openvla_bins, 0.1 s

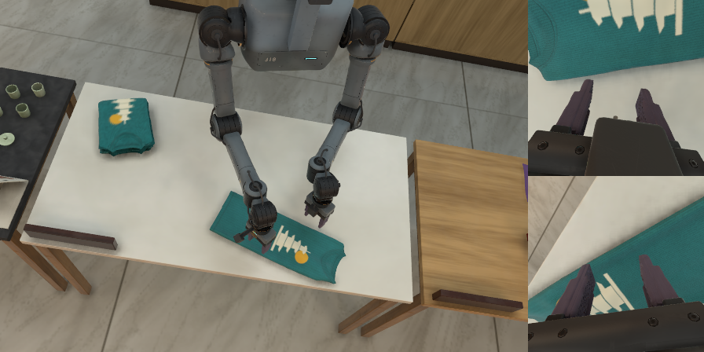R -19 231 1554, -9 55 83, -69 -63 35, 57. L 184 152 1626, -8 56 83, -69 -63 35, 57. Base. Camera 1555, 12 -48 -87

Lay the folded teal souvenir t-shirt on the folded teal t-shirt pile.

134 130 128 131 122 120 154 119 127 128 132 122 120 153 128 128 128
